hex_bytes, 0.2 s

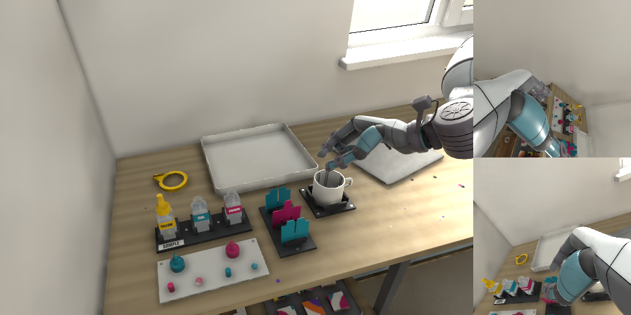R 185 428 565, -80 59 -10, -8 6 100, 15, tips 22 33 153, 23 81 154, 9 54 93. L 213 315 64, -22 18 96, 86 -43 28, 119, tips 21 13 152, 30 -130 154, 6 -130 154. Base. Camera 670, -3 59 80, 100 6 0

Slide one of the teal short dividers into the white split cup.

71179F8BB7F3789875DCB7EE7AE8177EA88281A80080C817800800800800800800000800800800800800800800800800800800800
